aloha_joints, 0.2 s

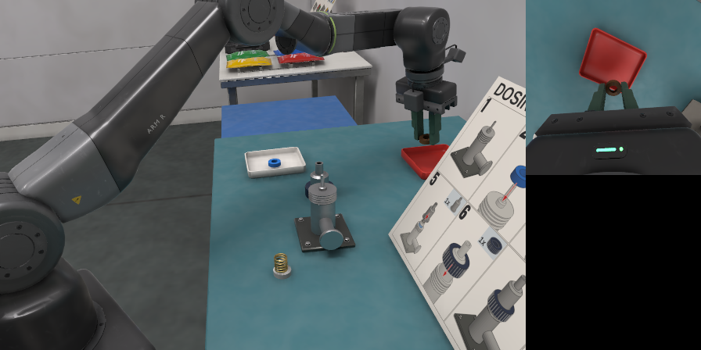R joints 3 67 28 -1 75 3, 828 -111 83, 17 -2 -98, -11 -99 0, 28. Torso joints 441. Camera 16 -578 461, 56 70 -45, 76 -65 -7
[0.057, 1.172, 0.484, -0.013, 1.307, 0.056, 0.25, 0.441]

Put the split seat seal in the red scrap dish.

[0.055, 1.241, 0.394, -0.013, 1.310, 0.071, 0.16, 0.441]
